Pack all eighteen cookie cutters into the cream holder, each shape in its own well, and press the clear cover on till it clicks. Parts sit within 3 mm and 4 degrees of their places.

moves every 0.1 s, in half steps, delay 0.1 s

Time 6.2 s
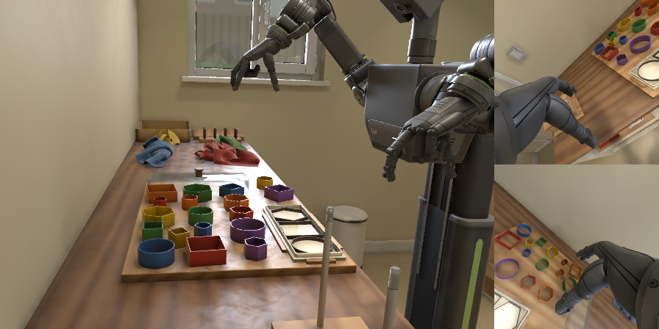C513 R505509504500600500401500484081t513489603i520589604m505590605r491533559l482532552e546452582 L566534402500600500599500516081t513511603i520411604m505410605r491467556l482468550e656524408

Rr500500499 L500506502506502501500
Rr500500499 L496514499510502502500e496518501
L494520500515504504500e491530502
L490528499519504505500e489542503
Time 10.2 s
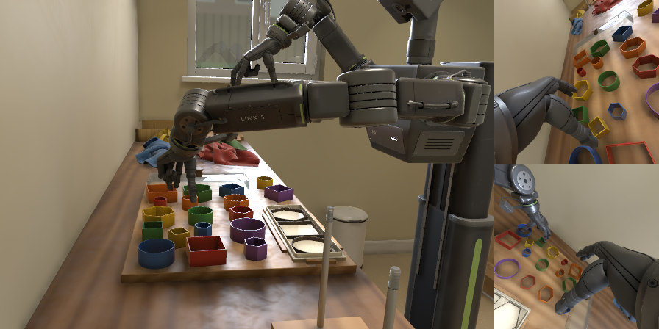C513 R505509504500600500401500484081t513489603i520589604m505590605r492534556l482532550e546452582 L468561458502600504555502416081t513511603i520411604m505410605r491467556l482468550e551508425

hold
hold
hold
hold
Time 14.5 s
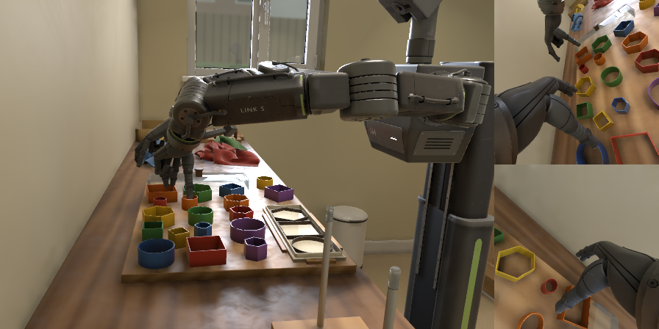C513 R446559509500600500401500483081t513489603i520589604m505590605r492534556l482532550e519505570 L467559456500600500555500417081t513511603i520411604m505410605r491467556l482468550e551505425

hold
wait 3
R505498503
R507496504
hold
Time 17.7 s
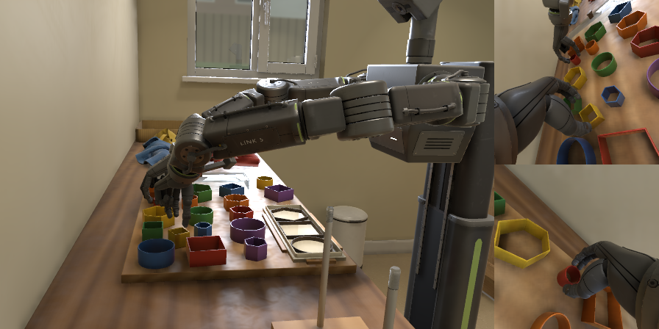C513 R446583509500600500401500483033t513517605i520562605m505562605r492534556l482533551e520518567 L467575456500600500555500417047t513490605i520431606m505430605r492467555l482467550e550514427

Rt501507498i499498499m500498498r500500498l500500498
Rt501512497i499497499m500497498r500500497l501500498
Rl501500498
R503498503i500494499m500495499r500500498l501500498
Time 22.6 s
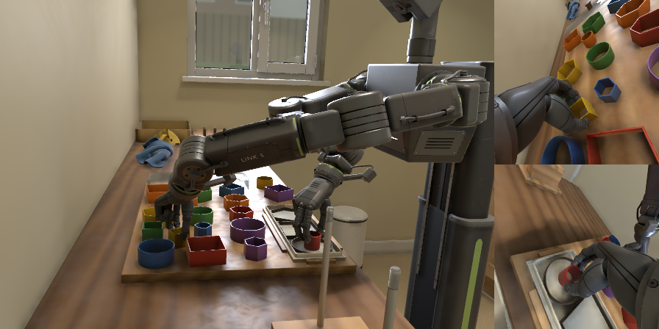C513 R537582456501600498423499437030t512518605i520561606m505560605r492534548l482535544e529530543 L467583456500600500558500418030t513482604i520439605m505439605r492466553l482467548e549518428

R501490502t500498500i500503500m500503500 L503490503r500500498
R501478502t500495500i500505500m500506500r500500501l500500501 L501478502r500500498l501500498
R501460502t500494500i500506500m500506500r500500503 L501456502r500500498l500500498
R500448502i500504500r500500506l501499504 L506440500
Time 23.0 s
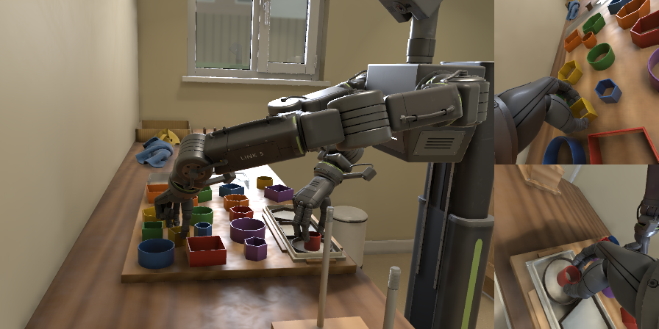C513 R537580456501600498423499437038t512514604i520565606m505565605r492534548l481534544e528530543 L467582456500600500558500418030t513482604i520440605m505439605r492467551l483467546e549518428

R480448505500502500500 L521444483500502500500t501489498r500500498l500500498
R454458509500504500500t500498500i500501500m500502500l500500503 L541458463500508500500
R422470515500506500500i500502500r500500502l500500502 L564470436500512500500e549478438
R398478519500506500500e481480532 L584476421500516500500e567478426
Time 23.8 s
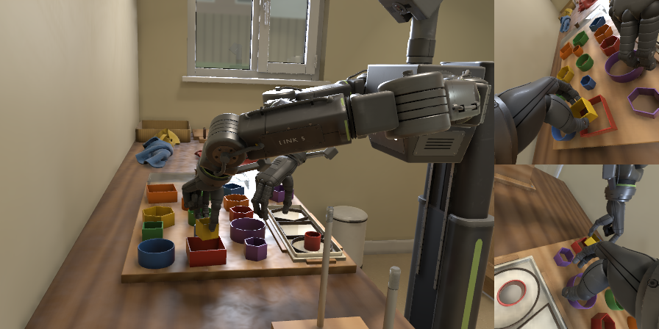C513 R514571459501600499420500441047t512510605i520569606m505569605r492534555l482532550e524523549 L486571439499600500548500412030t513482604i520440605m505439605r492466548l482466543e565509411

R372502525500508502500 L639490488500518498500r500499499l500499499
R372506525501508502500 L637492521500518498500
R381510523501510502500 L628496556500518498500
R393514522500510502500 L617498582500518498500
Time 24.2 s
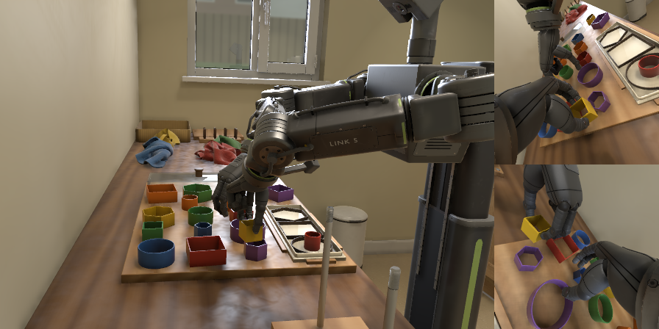C513 R494571462501600499417500444047t512510605i520569606m505569605r492534556l482532550e523523552 L507569437499600500540500408030t513482604i520440605m505439605r492465547l482465542e583508400

R417516518500508502500 L601500605500518498500t502489498r499499500e536496489
R441516514500506502500 L589502618500518498500e516492496
R465512508e506500485 L577504627502520499500
L570506630502520499500
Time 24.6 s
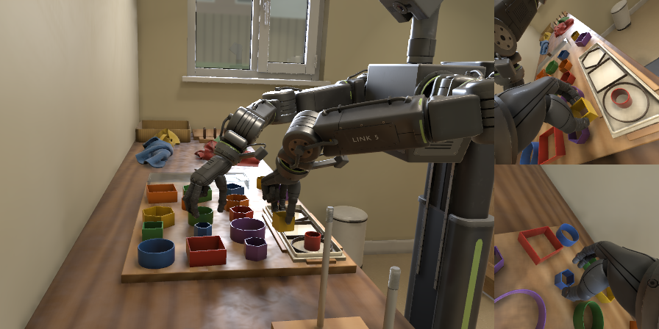C513 R480574465501600500415500448047t512510605i520569606m505569605r492534556l482532550e524524550 L522570453499600499531499405030t513482604i520439605m505439605r491464547l482465542e591508397

L559506625502518499500
L551508616500518498500
L537510596500516498500
L527508573502514499500
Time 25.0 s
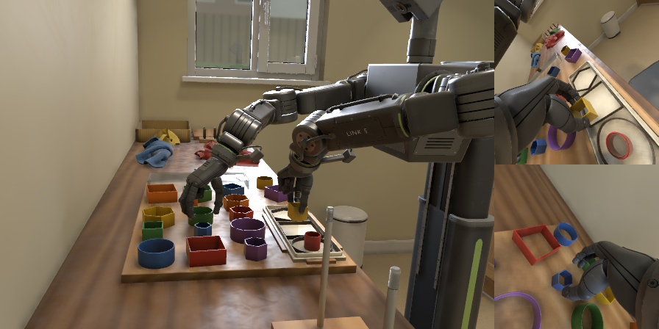C513 R479575465500600500415500448047t512510605i520569606m505569605r492534556l482532550e524523549 L531571471500600499521499402030t514482604i520439605m505440605r491464547l482465542e586506399

L517506546
hold
R503498503
Lt500489498
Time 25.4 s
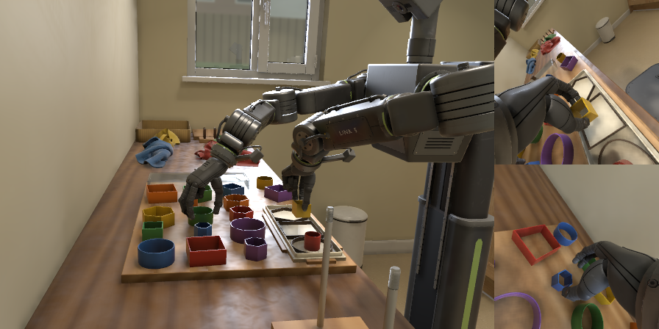C513 R479575465500600499415500448047t512510605i520569606m505569605r492534556l482532550e524523549 L534572478500600500517500401030t514482604i520439605m505440605r491464547l482465542e581506401

hold
hold
hold
R500514502500502500500
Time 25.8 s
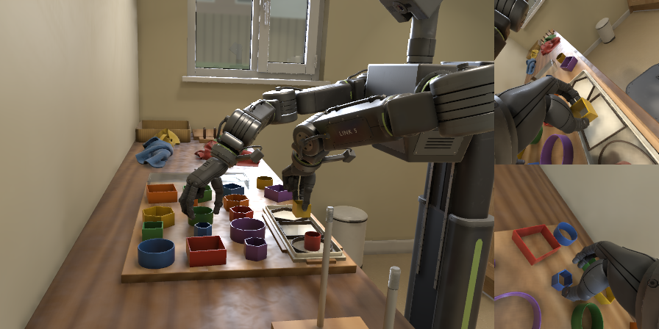C513 R479575465500600499415500448047t512510605i520569606m505569605r492534556l482532550e524523549 L534572479500600501516500401030t513482604i520440605m505439605r491464547l482465542e581506401

R500528502
R500540502 L500502502498500500500
R501542502t500503500i500498500m500497500 L498506500
R501534504t500509500i500492500m500492500 L498512500498502500500
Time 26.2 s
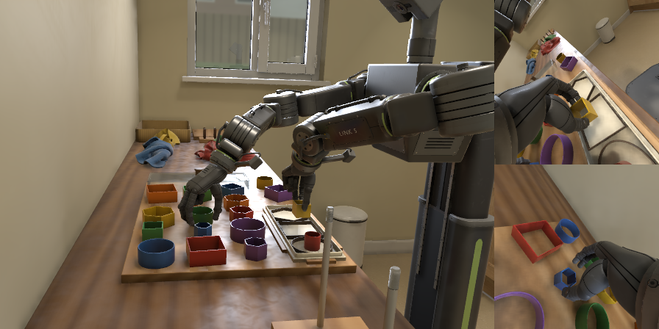C513 R479579465500600500414500449047t512510605i520569606m505569605r492534556l482532550e525525548 L534572479500600500516500401030t513482604i520440605m505439605r491464547l482465542e580506401

R501522502t500512500i500488500m500488500 L500518502
Rt500511500i500488500m500489500 L501526502
R501504502t501504499i499498499m500498499r500500499 L501530502
Rt501509498i499498499m500498499r500500498l500500498 L501534502
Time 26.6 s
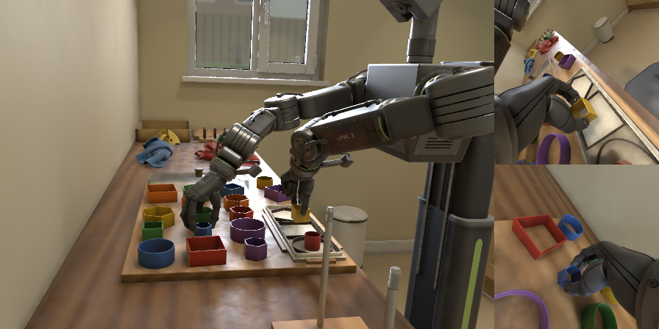C513 R478583465500600499414500449030t512517605i520560606m505560606r492534556l482532550e526528548 L533575478500600500516500401030t513482604i520440605m505439605r491464547l482465542e579507402

Rt502513497i499497499m500497498r500500497 L501532502
Rt501512497 L501526502
R501498502t501512498i500494499m500493499r500500498l501500498 L501520502t500492498i500504500m500504499
R501490502r500500498 L501512502t500497500i500501500m500501500
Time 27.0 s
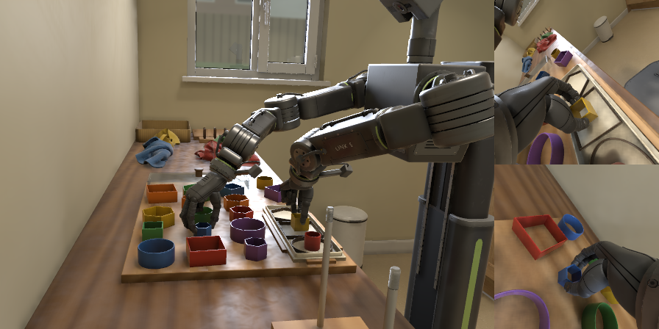C513 R478583465500600499414500449030t513519604i520561605m505561605r492534553l482532548e526528548 L533581478500600500516500401030t513482604i520439605m505439605r491464547l482465542e578510402

R501478504r500500498l501500498 L501508502t500501500i500499500m500499500
R501458504 Lt500501500m500499500
R504442507i499494499m499494498r499500498l500500498 Lt500502500i500498500m500498500
R518444525500492500500 L503490503t500502500i500497500m500497500
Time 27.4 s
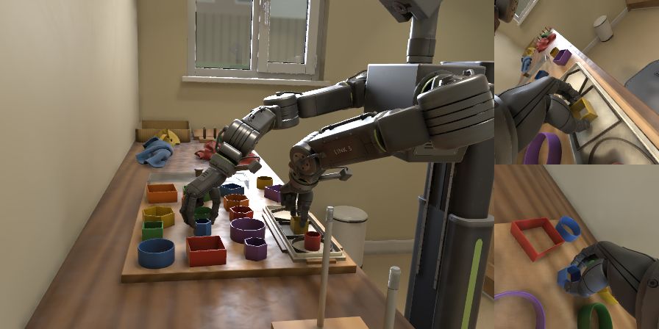C513 R478579465500600500414500449030t513518605i520561605m506561606r492534551l483533546e525527548 L533582478500600500516500401033t513484604i520438605m506438605r491464547l482465542e578510402

R533454550502484500500 L503478503t500505500i500495500m500495500r500501501l500501501
R552464579500474500500r500501498l500501499e470482610 L501460502r500502503l501502502
R569472600500468498500e474484634 L498448501i500497500m500497500r500501505l500501503e507476496
R585476613500462498500e483486646 L480450489500494500500r500501504l500501503
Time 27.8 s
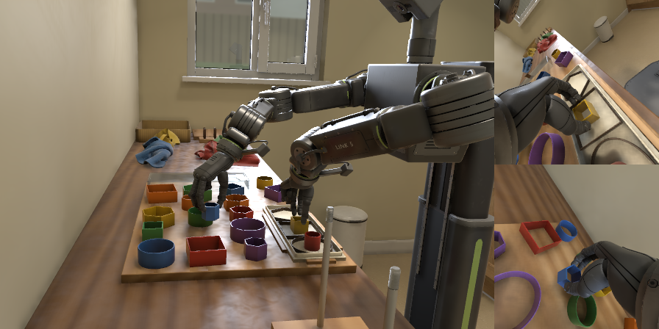C513 R483572473499600500419499441030t513518605i520561605m505560605r492534549l482533544e522523558 L533578478500600500516500401042t513488604i520433605m506433605r491466549l482466544e579510402

R597482614500460498500e494490643 L457460476500490500500t500502500i500498500m500498500l500501505
R608488608500460498500t500512497r500501499l500501499 L423472470498484500500t500507500i500493500m500493500r500500502
R617492600503460497500 L393480473498480500500l501500503
R624496590503460497500 L374486490500478502500r500500502
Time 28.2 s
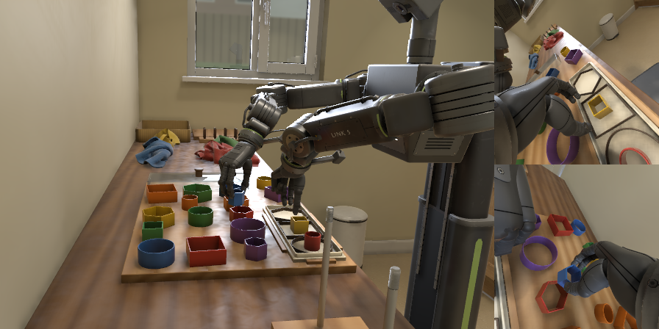C513 R498569490499600499433498426030t512518604i520561605m505560605r492535548l482534543e520522581 L525572475501600500521499402051t513492604i520429605m506429605r491466553l482467549e579507402

R629502577503460497500 L367490511500478502500r500500502e419496551
R630506558500460498500 L369494536500476502500e409494563
R622510540500462498500 L372496556500476502500e401498578
R599514524500466498500 L380500572500476502500r500500501e403502587
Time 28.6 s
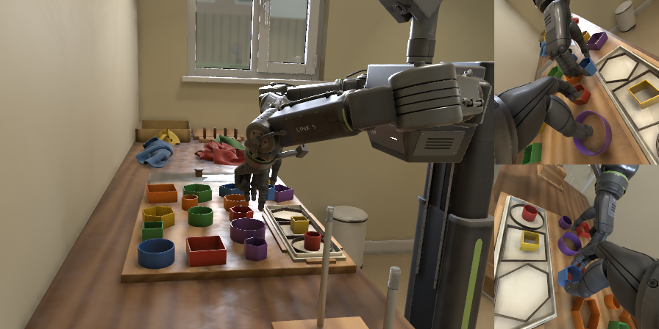C513 R518569501499600500450499413030t512518604i520561605m505560605r492535547l482535543e523522596 L505571476501600500533499406057t513495604i520426605m506426605r491466555l482467550e568506409

R575516513501470496500 L385502584500476502500e407502596
R546512506 L393504594500476502500e411504605
R526506503 L397506602499476504500e417504613
L402508607499476504500e426508619
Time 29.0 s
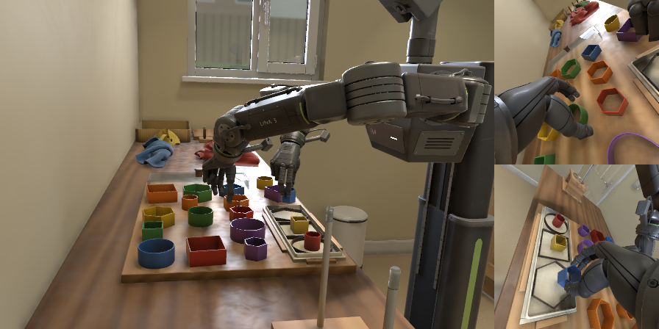C513 R529572503500600500463500407030t512518604i520561605m505560605r492535547l482535543e524523599 L486571489502600500545499411057t513496604i520426605m506426605r491466556l482467550e553506423

L408508608499476504500
R504500501 L419508605499476504500
L429510597501478504500
L447512579501480504500
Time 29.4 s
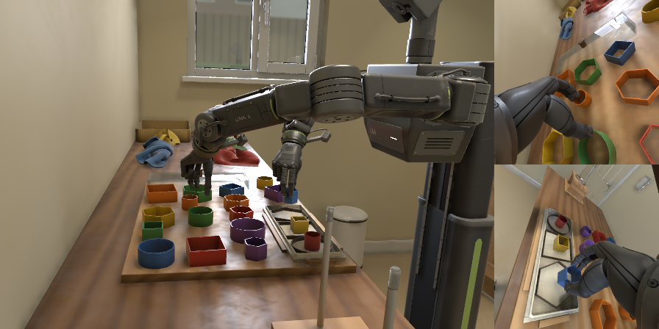C513 R529572503500600500464500407030t512518604i520561605m505560605r492535547l482535543e524523599 L471573505502600499556498417057t513496604i520426605m506426605r491466556l482467550e542508442

L462510560501482504500
L478508536
hold
hold
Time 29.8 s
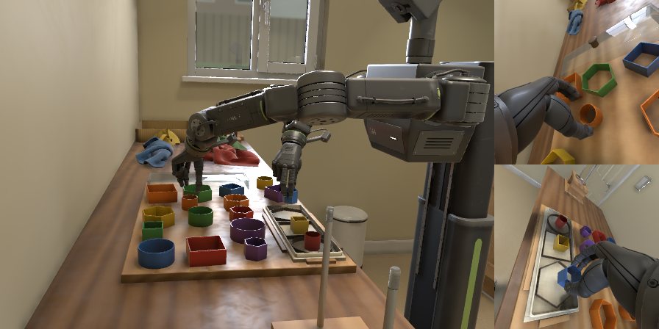C513 R529572503501600500464500407030t512518604i520561605m505560605r492535547l482535543e524523599 L465575514501600500563499422057t513496604i520426605m506426605r491466556l482467550e538511454

hold
hold
L502498500500500500500
hold
R502500499 L504498501
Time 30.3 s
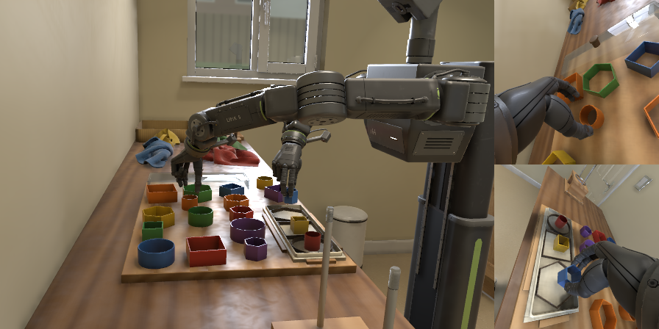C513 R529572503501600500464500407030t512518604i520561605m505560605r492535547l482535543e524523599 L464575515500600500563500423057t513496604i520426605m506426605r491466556l482467550e537511456

R501500496
hold
hold
hold
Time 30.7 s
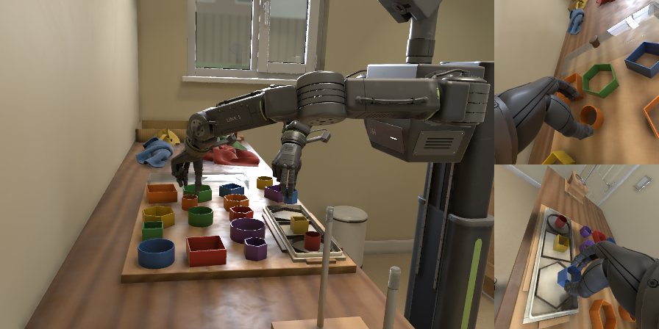C513 R529572503501600500464500407030t512518604i520561605m505560605r492535547l482535543e524524599 L465575515500600500563500423057t513496604i520426605m506426605r491466556l482467550e537511456

hold
R502502500501498504500 L502514499
R502508499500496506500 L501530496
R502514499 L501542496
R502520499 L503542497t500497500i500504500m500503500e499526512
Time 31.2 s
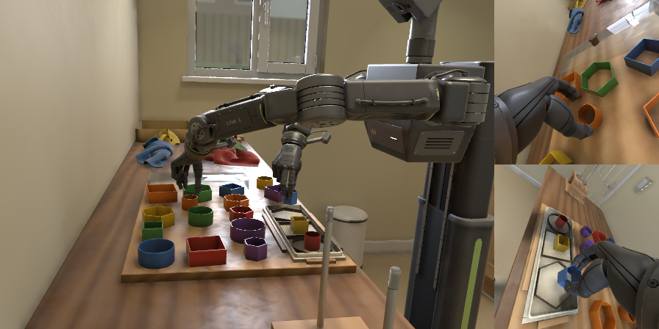C513 R529573503499600500465500406030t512518604i520561605m505560605r492535547l482535543e524524599 L464577515500600500563500423057t513496604i520426605m506426605r491466556l482467550e537512456

R502526499 L502534499t500491500i500509500m500508500
R502530500 L502522499t500488500i500513500m500512500
R502532500 L502512499t500488500i500511500m500512500
R502532500 Lt500497500i500501500m500501500
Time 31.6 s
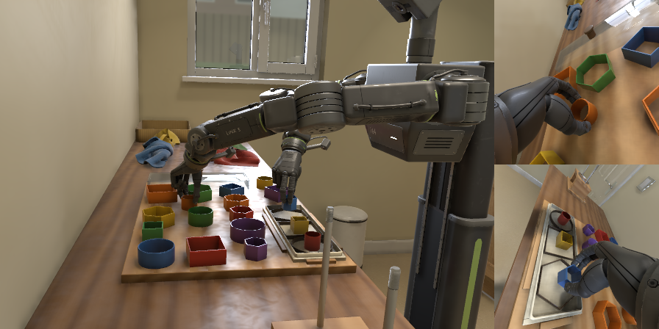C513 R529577503498600500466499406030t512518604i520561605m505560605r492535547l482535543e524526598 L464583515500600500563500423039t513487605i520436605m506435605r491466556l482467550e537516457

R502526499 L504502499t501493499i499501500m500500499r500500498l500500499
R502520499t500509498i500496499m500495498r500501499 Lt501488498i499504499m499502498l500500498
R502514499t500503500i500499500m500498500r500501500 Lt501489498r500500497
Rt500499500i500501500m500501500r500499500 L502498499t501489498i500508499m500506499l501500498
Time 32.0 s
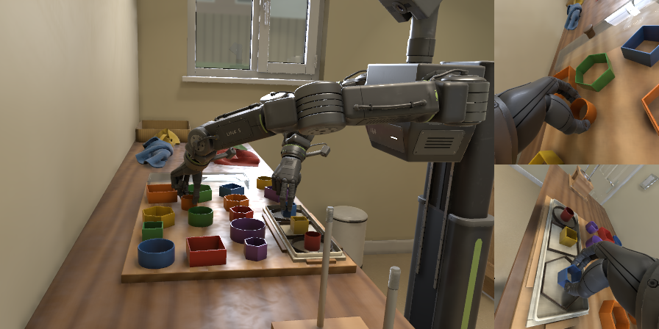C513 R529581503498600500466499406030t512518604i520561605m505560605r492536547l482535543e525529598 L464583514500600500563500423038t513485604i520435605m505435604r491466554l482467548e537516457

R502506500t500499500i500502500r500499500 L502490499r500500498l501499498
R502502500t500499500i500502500m500502500 L502478499r500500498
R502492500t500498500i500503500m500503500e496488499 L504458501r500500498l500500498
R502478500t500494500i500505500m500506500r500500501l500500501 L507442498
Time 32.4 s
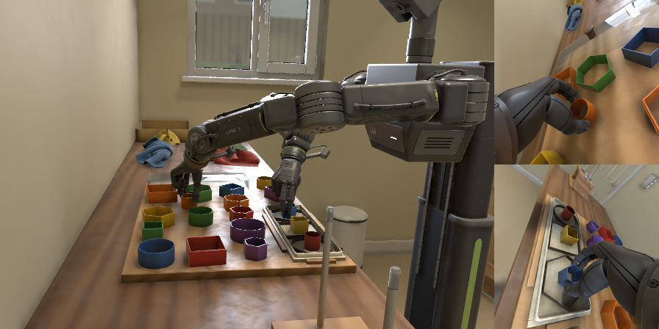C513 R529582503498600500466499406034t512516604i520563605m505562606r492535547l482535543e525530598 L464581514500600500563500423037t513486604i520436605m506436605r492466551l483466546e537515457

R502460499i500505500r500499503l501498502 L522444485r500500498l500500498
R501448502t501496500l500499504 L541454467
R499450520r500499505l500499503 L567466447e528442416
R494460546t501498500i500502500m500502500r500500504 L588474430r500499498l500499499e540434401
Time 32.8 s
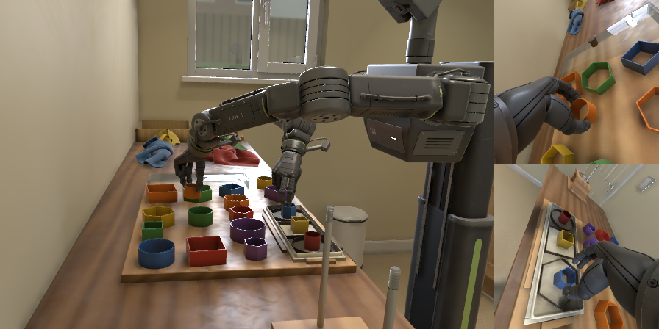C513 R529576503498600500466499406044t512511604i520568605m505568606r492534550l482533546e524526599 L468574512500600499563500423037t513486604i520436605m506436605r492466549l482466544e538509452

R488472579t500493500i500507500m500507500l500500501 L603480421
R483480605500500498500t500490500i500510500m500510500r500500502l500500501 L610482417
R481486621l500500501 L610486417
R480490627t500495500r500500502l500500501 L611488415
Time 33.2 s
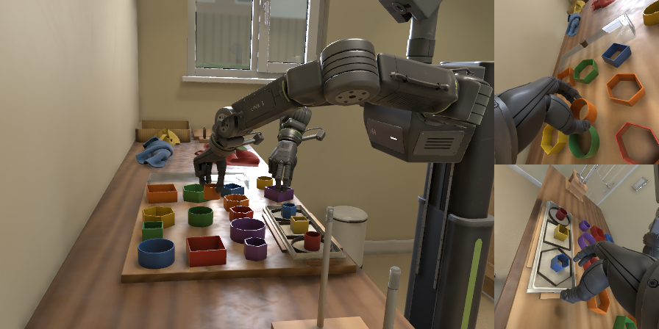C513 R527572515498600500466499406060t512503605i520576606m505576606r492534554l482533548e528522610 L483570499499600500563500423037t513486604i520436605m506436605r492466548l482465543e545498436

R479494629l501500502 L611492415e579486401
R479496629 L613494415e591510393
R479500629 L611496415e599524395
R477502628l500500501 L611498413e605528405
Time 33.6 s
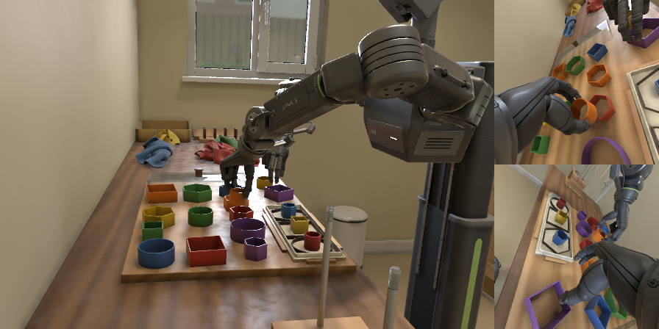C513 R523571536498600500466499406065t512500605i520578605m505578606r492534556l482533549e542518629 L500569486499600500563500423037t513486604i520436605m506436605r492465548l482465543e558494420

R477506630 L611500415e619538407
R477508628500502498500 L611504415
R481512621 L611506415
R483514607 L608508416e640550439
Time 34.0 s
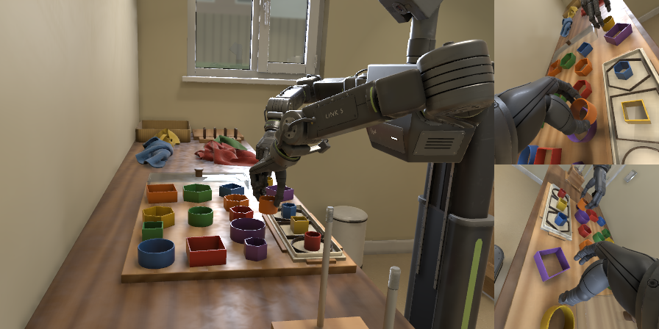C513 R519572556499600499466499406065t512500605i520578605m505578606r492534556l482533550e559515642 L517569472499600500564500423037t513486604i520436605m506436605r492465548l482465543e576499404

R486514585 L601510421
R490514563 L591512428
R492510539 L573512442
R497506520 L555512456
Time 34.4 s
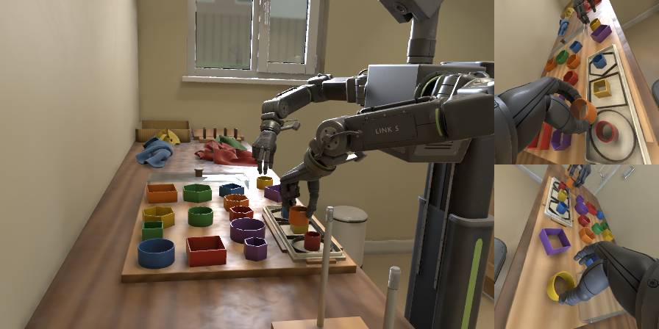C513 R517574569499600499465499406065t512500605i520578605m505578606r492534556l482533550e570514647 L532570460499600500564501423037t513486604i520436605m506436605r492465548l482465543e598506395

L534510474
hold
hold
L504500499
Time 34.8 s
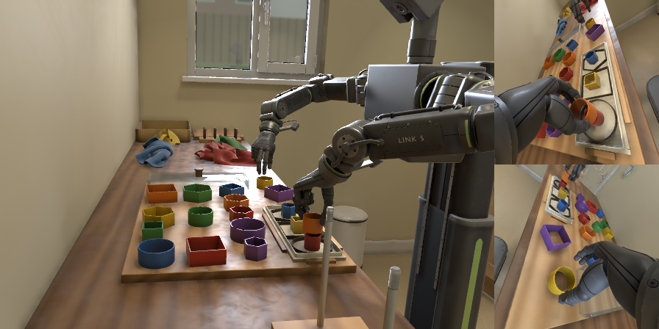C513 R517575571499600500465500406065t512500605i520578605m505578606r492534556l482533550e571514647 L537572456500600500563500423037t513486604i520436605m506436605r492465548l482465543e608510394

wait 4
L500500498
hold
hold
L502498499
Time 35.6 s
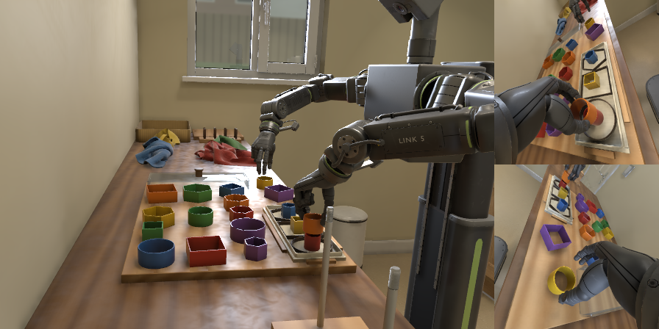C513 R517575571499600500465500406065t512500605i520578605m505578606r492534556l482533550e571514647 L537572455500600500563500423037t513486604i520436605m506436605r492465548l482465543e609510394

hold
hold
hold
R500516500 L502504500502500500500
R498530500500500498500 L502508500504500499500
